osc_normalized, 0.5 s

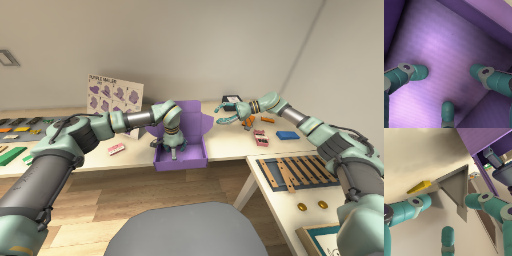R 618 -212 136, 23 88 -42, -39 48 79, 49, tips 0 -32 146, 28 16 146, -28 16 146. L 515 21 16, 1 0 -100, 53 85 1, 58, tips 0 39 146, 31 -18 145, -32 -18 145. Base. Head -7 40. Camera 108 -12 515, 76 -9 -65, -12 -99 0

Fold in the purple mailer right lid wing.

[0.001, 0.279, 0.001, 0.004, -0.008, 0.204, 0.31, 0.000, 0.000, 0.000, 0.000, 0.000, 0.000, 0.000, 0.000, 0.000, 0.000, 0.000, 0.000, 0.000, 0.000, 0.000, 0.09, 0.000, 0.000, 0.000, 0.000, 0.000, 0.000, 0.000, 0.000, 0.000, 0.000, 0.000, 0.000, 0.000, 0.000]
